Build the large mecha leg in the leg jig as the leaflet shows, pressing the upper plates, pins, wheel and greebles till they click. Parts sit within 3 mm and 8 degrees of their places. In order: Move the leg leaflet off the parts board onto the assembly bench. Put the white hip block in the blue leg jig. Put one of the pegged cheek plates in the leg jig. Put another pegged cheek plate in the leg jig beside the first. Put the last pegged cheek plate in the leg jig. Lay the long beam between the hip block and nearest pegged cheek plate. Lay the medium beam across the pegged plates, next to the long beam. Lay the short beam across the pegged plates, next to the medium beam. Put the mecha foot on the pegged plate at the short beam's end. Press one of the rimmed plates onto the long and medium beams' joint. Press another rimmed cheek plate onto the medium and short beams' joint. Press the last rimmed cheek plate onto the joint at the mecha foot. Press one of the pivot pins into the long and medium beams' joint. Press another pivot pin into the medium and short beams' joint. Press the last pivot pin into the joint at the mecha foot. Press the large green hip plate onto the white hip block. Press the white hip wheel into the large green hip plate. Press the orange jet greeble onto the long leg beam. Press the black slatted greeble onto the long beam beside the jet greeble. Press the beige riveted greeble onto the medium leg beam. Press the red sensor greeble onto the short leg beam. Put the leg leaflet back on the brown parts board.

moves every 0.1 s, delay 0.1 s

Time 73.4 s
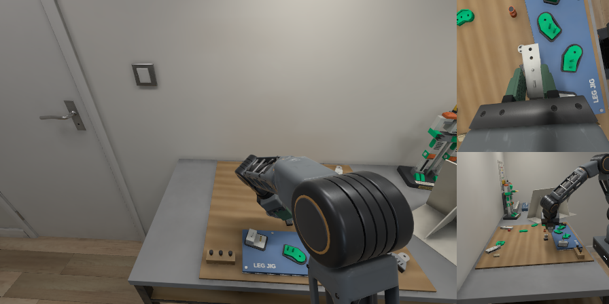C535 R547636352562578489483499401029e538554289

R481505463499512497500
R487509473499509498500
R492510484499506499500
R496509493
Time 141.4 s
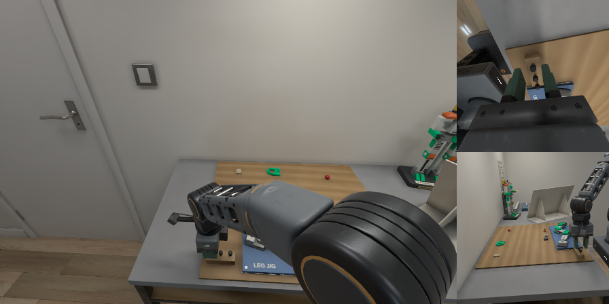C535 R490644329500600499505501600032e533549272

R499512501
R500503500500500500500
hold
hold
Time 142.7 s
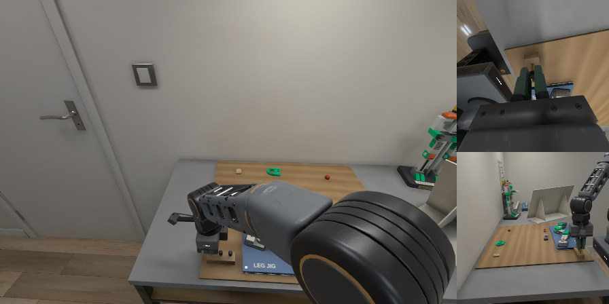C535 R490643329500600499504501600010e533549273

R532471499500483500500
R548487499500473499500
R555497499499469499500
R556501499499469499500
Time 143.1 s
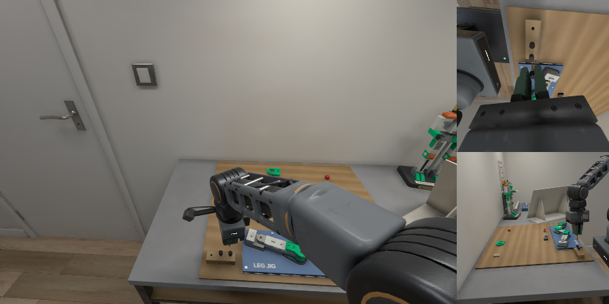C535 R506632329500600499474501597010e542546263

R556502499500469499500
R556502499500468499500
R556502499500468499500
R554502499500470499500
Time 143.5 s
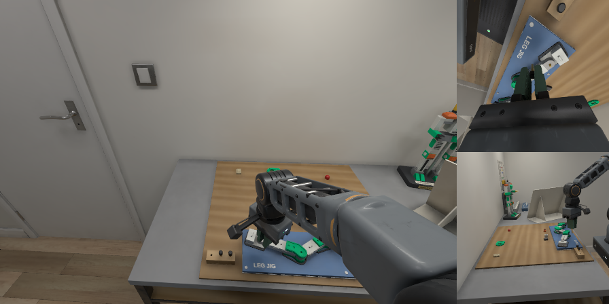C535 R530633329500600499432500574010e546546256

R548502499500473499500
R541503500500477499500
R531505500500483499500
R522508499499488499500
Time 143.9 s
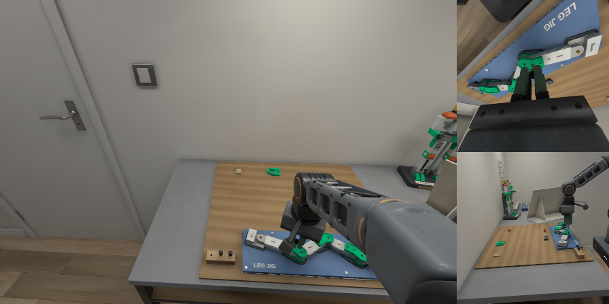C535 R550634329500600500410500543010e547546254

R512507500499493500500
R505505500
R501503500
hold
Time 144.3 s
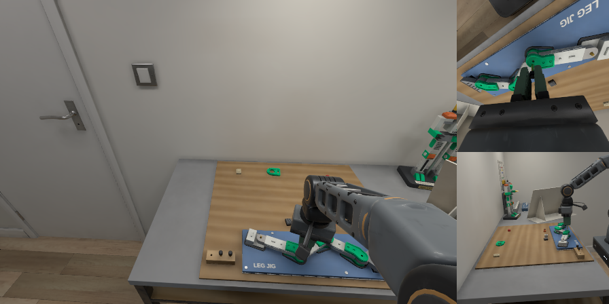C535 R554636329500600499406500535010e547546256

hold
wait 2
R500503500501500499500
R500506501
R500508501
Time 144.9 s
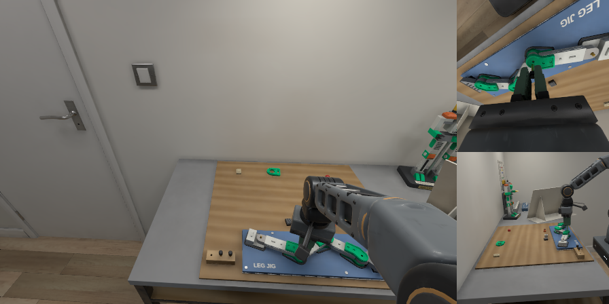C535 R554637329500600499407500536010e547546256

R500509500
R500508500
R500506500
hold
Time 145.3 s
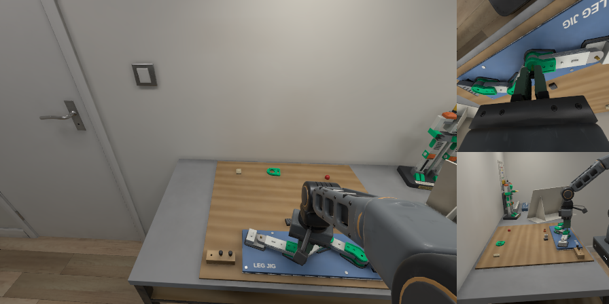C535 R554641329501600500407501536010e547546258

hold
hold
R500504500
R500507500
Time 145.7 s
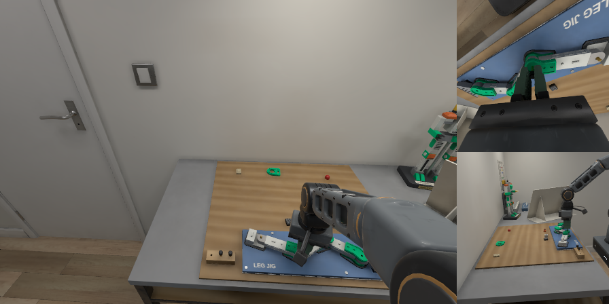C535 R554641329501600500407501536010e547546258

R500510500
R500511500
R500511500
R500513500
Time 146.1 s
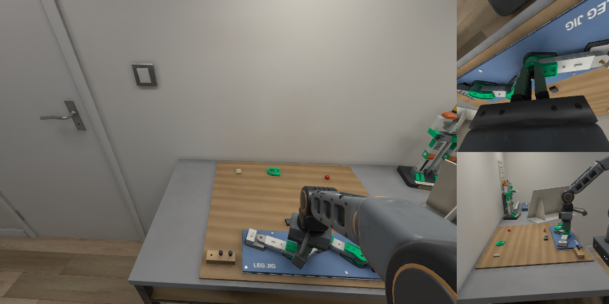C535 R554644329501600500407501536010e548546260

R500510500
R500507500
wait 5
R500504500
R500501500
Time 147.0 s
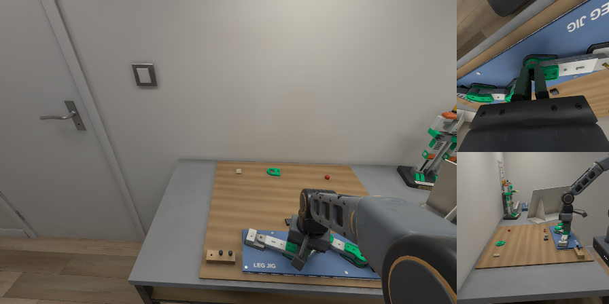C535 R554646329500600500407500536010e548546262

R500499500
R500498500
hold
hold
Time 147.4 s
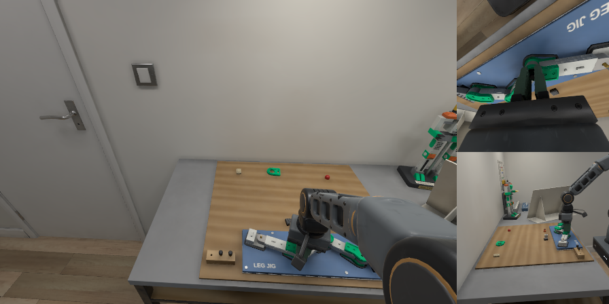C535 R554646329500600500407501536010e548546261

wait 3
R500500500
R500501500500500500514
hold
R500501500
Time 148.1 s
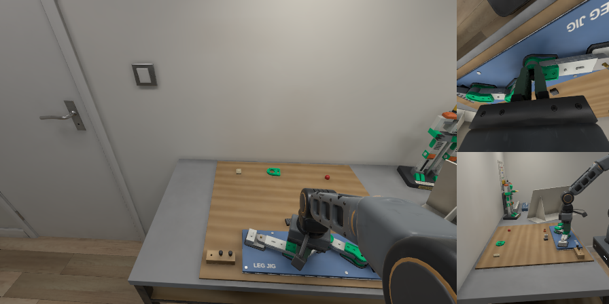C535 R554646329500600499407501536010e548546261

hold
hold
hold
hold
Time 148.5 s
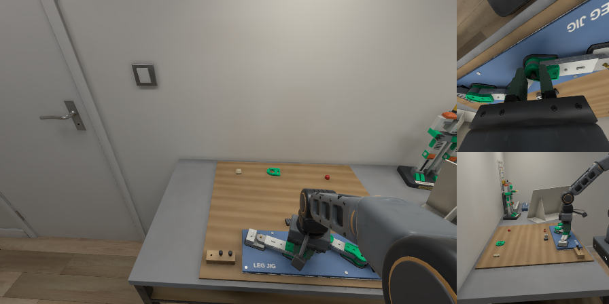C535 R554646329500600500407501536024e548546261

hold
R499492500
R495484500500503500508
R478482500500514500500
R460485501500525500500
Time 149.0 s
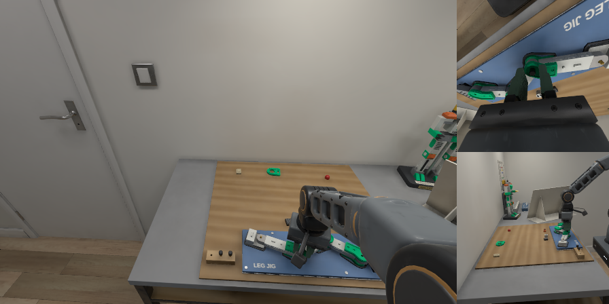C535 R553643329500600500407501537024e547546259

R450492501500531500500
R446499500500534501500
R445502500500535501500
R445502500500534501500
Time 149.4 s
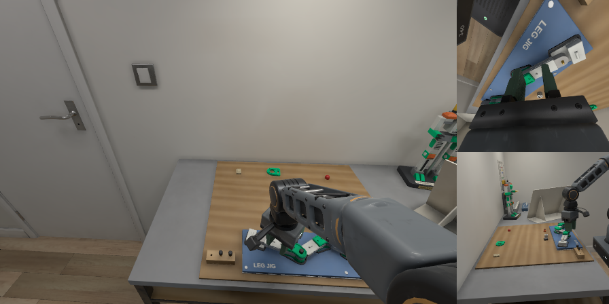C535 R533639329501600499432501573032e546546258

R446502500500533501500
R449502500500533501500
R455503500500529501500
R463505500500523501500
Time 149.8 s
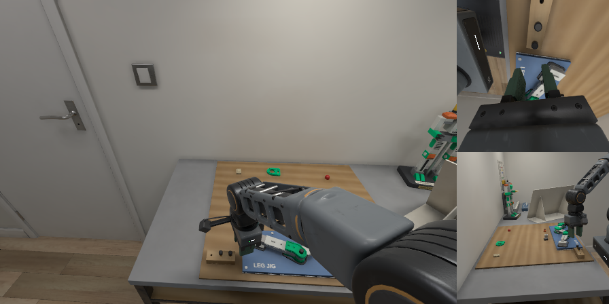C535 R510639328501600499477501597032e542546264

R473509501500517501500
R482512500500511501500
R491510500500506501500
R497506500
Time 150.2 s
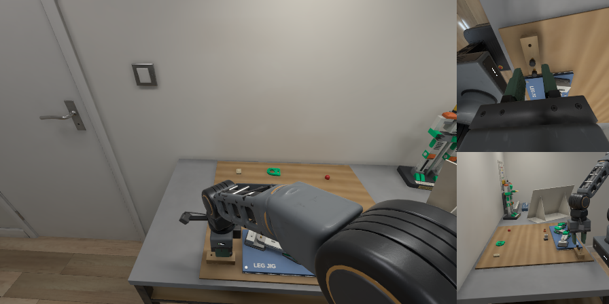C535 R498643328500600499503501600032e537548269

hold
hold
hold
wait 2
R500509501
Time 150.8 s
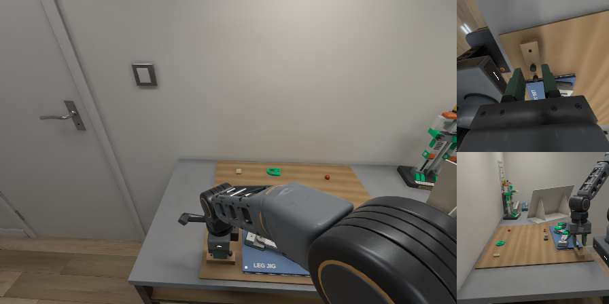C535 R497644328500600499505501600032e536548270

R500516501500500500468
R500512501
hold
hold
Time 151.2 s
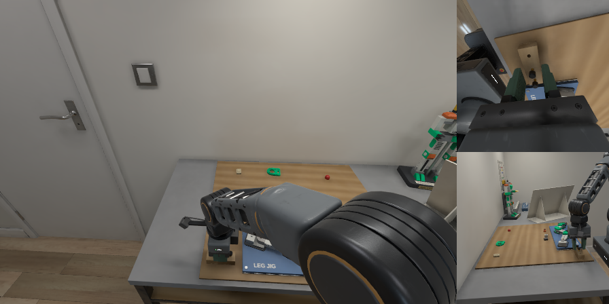C535 R497649329500600499505501600032e535549272

hold
hold
hold
hold
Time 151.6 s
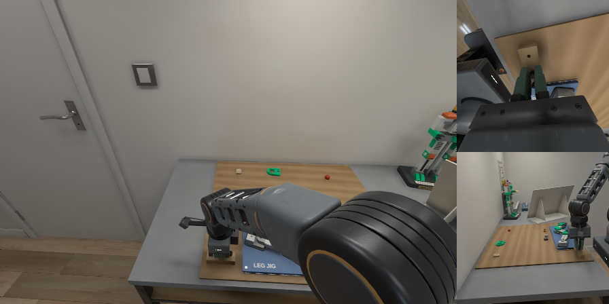C535 R497649329500600499505501600010e535549273

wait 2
R500489500
R501477500500499500500
R506463501500498500500
R514457502500495500500
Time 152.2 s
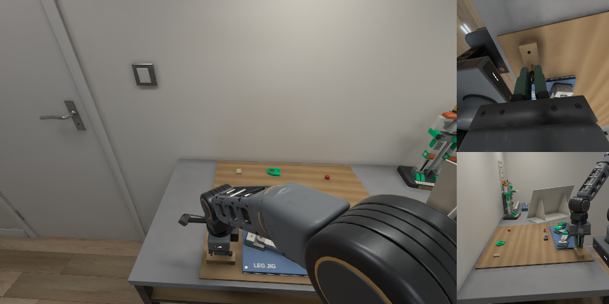C535 R497644329500600499504501600010e536548270

R532468504500487499500
R550486507500481499500
R559497508500478500500
R560501507500477500500
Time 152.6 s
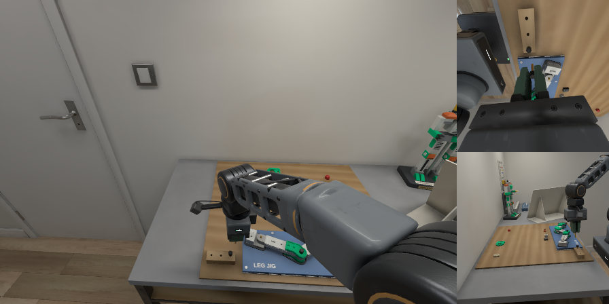C535 R511631331500600499487501599010e543546262

R560502508500477499500
R560502508500477498500
R560501508500477499500
R560501508500477499500
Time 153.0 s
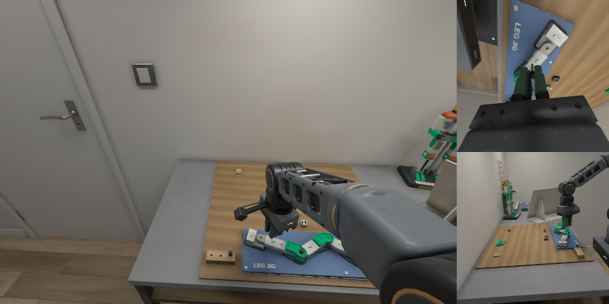C535 R536631334499600499454501589010e546546259

R560502508499478499500
R559503507499478499500
R553503507500479499500
R545504506500482499500
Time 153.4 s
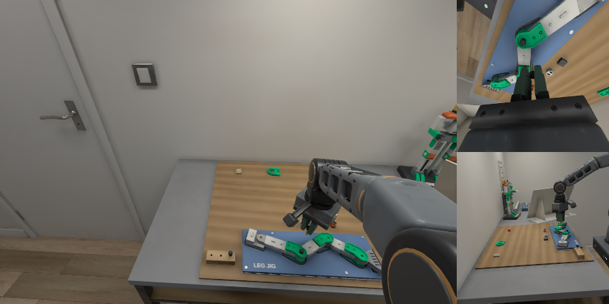C535 R562631338499600498427501568010e549546263

R534509504500487499500
R524512503500491499500
R512510502
R504507501
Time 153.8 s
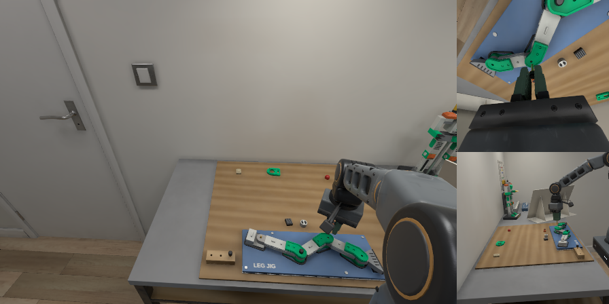C535 R577635340500600498414501552010e552547269

R501504500500499500500
hold
hold
hold
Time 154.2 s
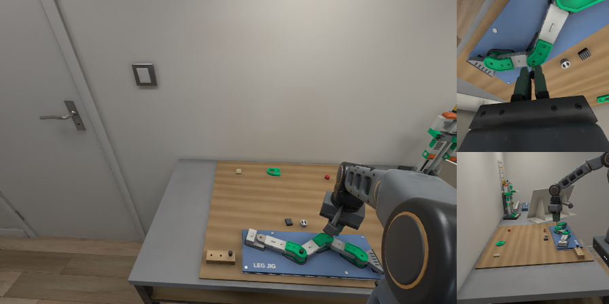C535 R578636341500600499414501550010e553548271

hold
R499503500
R499506501501500501500
R499509501
R500509500
R500507500
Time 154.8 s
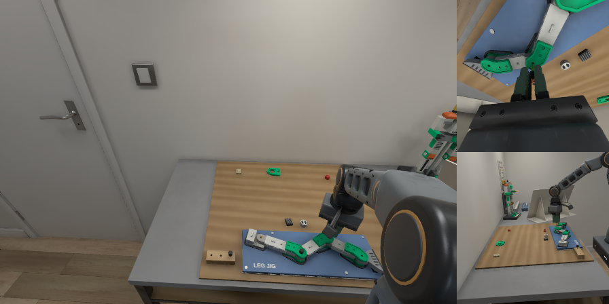C535 R578638341499600499414500550010e553548272

R500505500
R500503500
hold
hold
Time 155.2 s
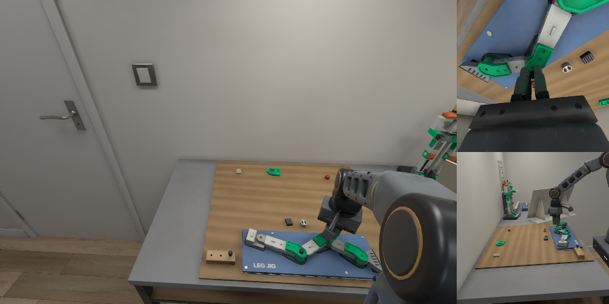C535 R578641341499600499414500550010e554548273

R500504500
R500507500
R500510500
R500511500
R500511500
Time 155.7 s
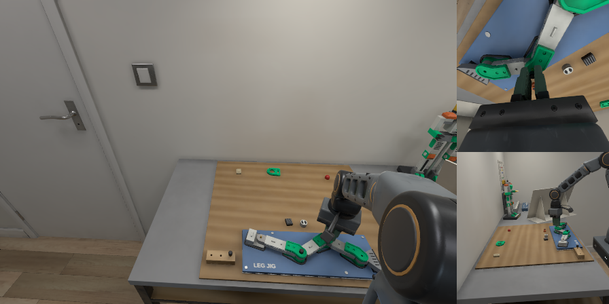C535 R578643341499600499414500550010e554548274

R500513500
R500512500
R500508500
hold
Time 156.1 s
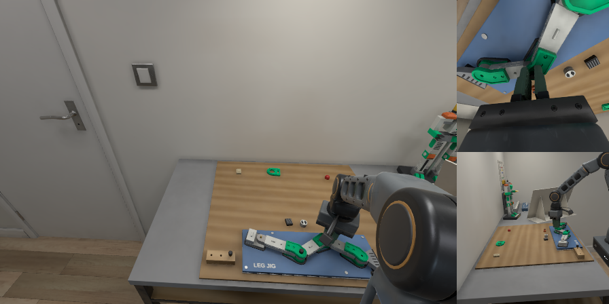C535 R578646341499600500414500550010e555549276

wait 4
R500504500
R499501500
R499499500
R500498500
hold
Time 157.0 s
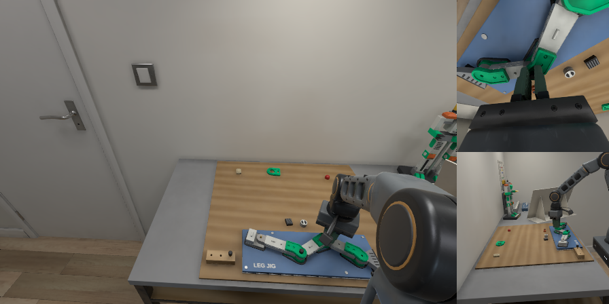C535 R578646341499600499414500550010e555549275

R500498500
hold
hold
hold
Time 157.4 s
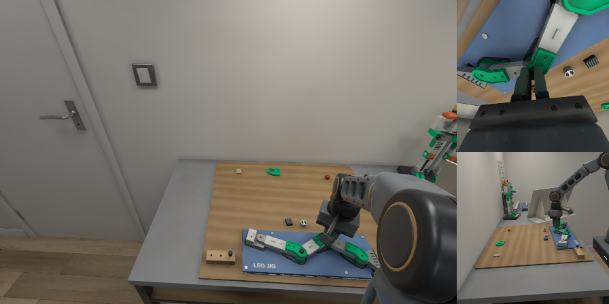C535 R578645341499600500414500550010e555549275

R500501500
R500502500500500500514
hold
hold
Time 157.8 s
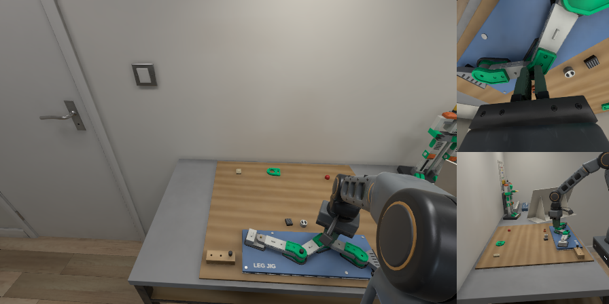C535 R578646341499600500414500550010e555549275

hold
hold
hold
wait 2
R499491500
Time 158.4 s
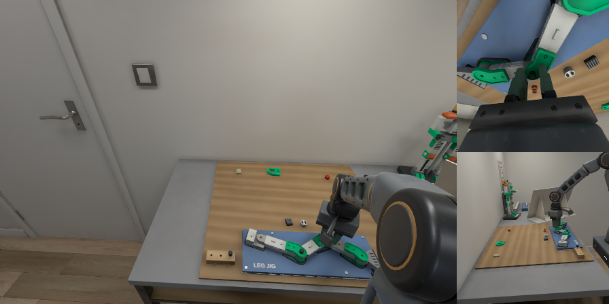C535 R578646341499600500414500550024e555549275

R494482499500500500508
R475482496500501500500
R456487493
R447494492
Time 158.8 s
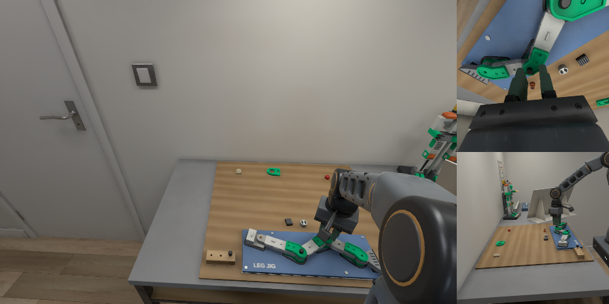C535 R573640340499600500414500551024e552548270

R444499491500501500500
R443501491
R443501491500501500500
R443501491
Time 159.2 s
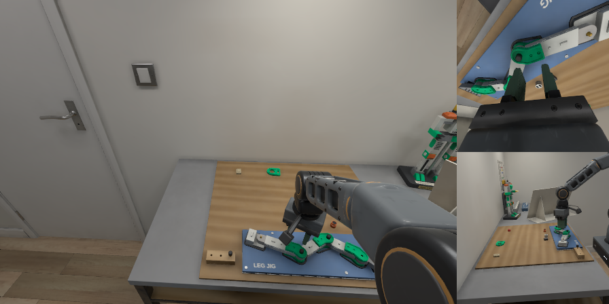C535 R549639336500600499415501552032e547546263

R443502491500501501500
R443502491
R445502492499501501500
R451502493
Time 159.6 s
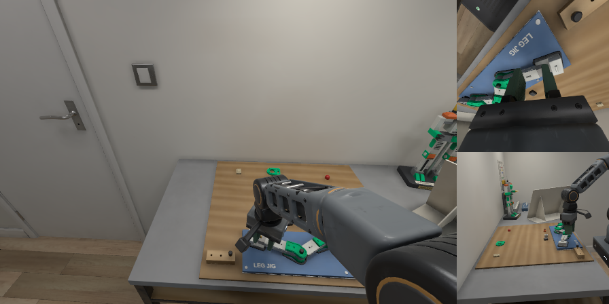C535 R525639331501600500415501553032e545546262

R459505494500501501500
R470509495
R480512497
R489510499
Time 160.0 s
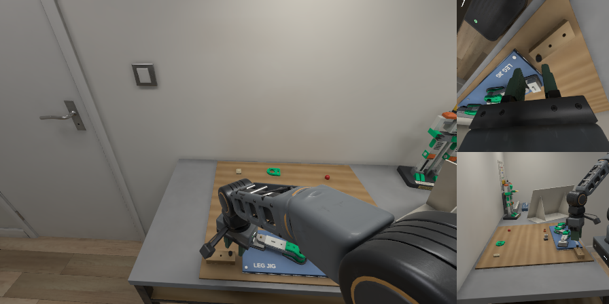C535 R507641328501600499416501554032e541547266

R496506500
R500503500
hold
hold
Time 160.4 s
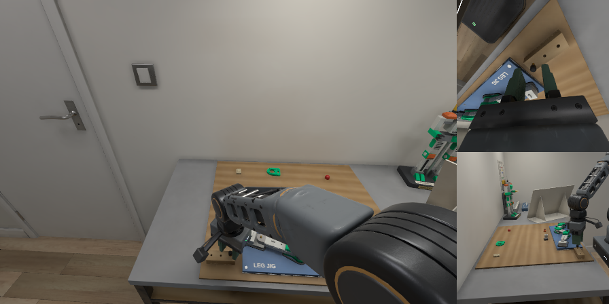C535 R504644328500600499416501554032e539547268

hold
hold
R499508500
R499515500500500500468
R499512501
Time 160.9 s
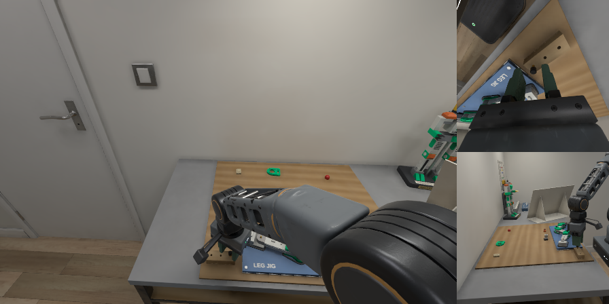C535 R504647328500600499416501554032e539547269

hold
R500500500
hold
hold
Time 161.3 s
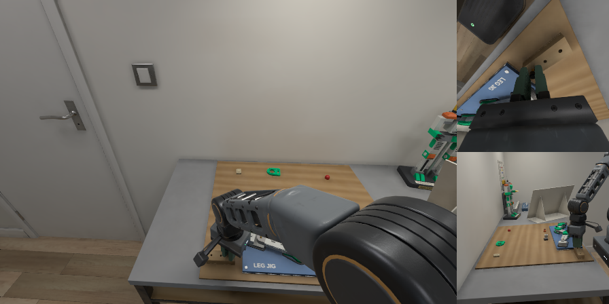C535 R504649328500600499416501554011e538548270

hold
hold
R500490500
R501478500
R506463500
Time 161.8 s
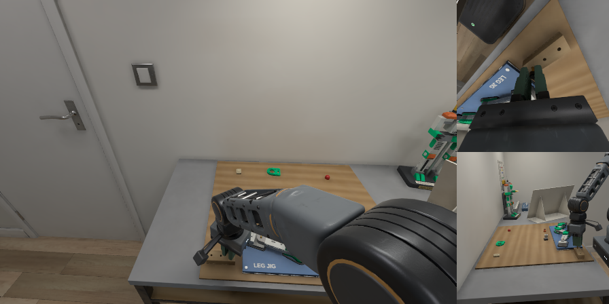C535 R504646328500600499416501554010e538548269

R513456500
R531468499
R549486498
R558497498
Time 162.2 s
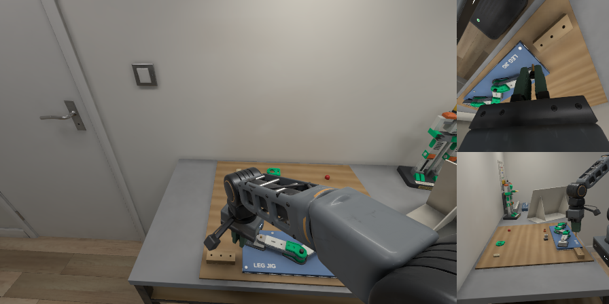C535 R514631328500600499416500554010e544546260

R560500498
R560501499
R560501498
R560502498
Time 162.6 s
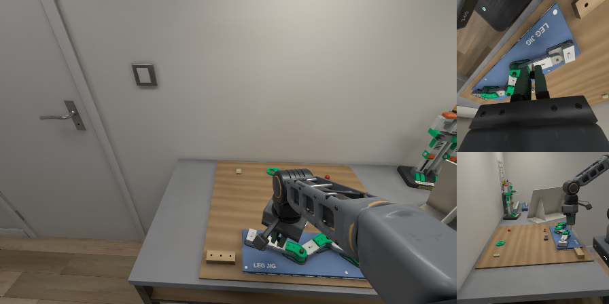C535 R539631328499600499416499554010e547546252

R560502498
R560502498
R560501498
R559501498499499499500
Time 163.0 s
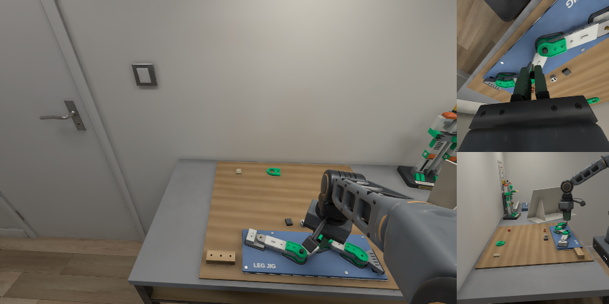C535 R565631327499600500416499554010e547546253

R557502498
R552503498
R544505498
R533509499
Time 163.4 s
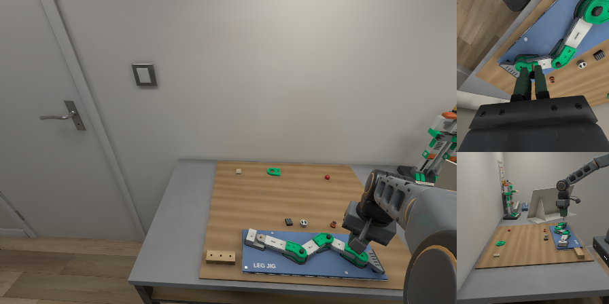C535 R586632327499600499416499554010e550546260

R522512500
R511510500
R504507500
hold
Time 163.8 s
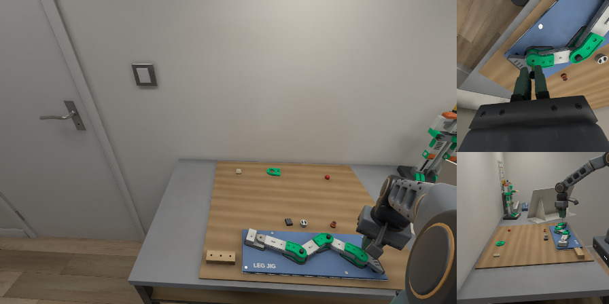C535 R596636327499600499416500554010e555547265

hold
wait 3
R500503500
R500507500501500500500
R500509500
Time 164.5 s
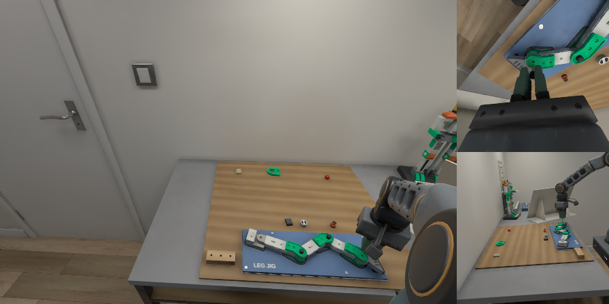C535 R596637327499600499416500554010e555547266

R499509500
R500508500
R500505500
R500502500
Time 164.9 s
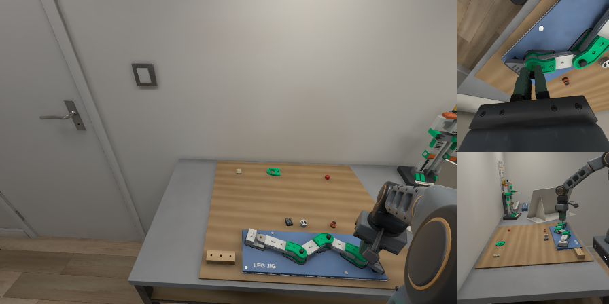C535 R596640327499600500416500554010e556547267

hold
hold
R500504500
R500507500
R500510500
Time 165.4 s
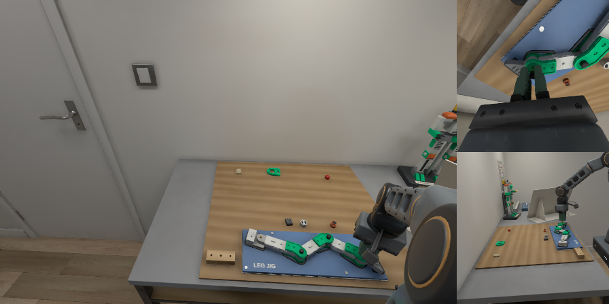C535 R596642327500600500416500554010e556547268

R500511500
R500511500
R500513500
R500512500
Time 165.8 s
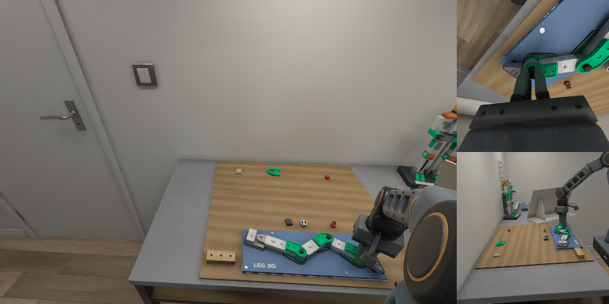C535 R596645327500600500416500554010e557548269

R500508500
hold
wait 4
R500504500
R500501500
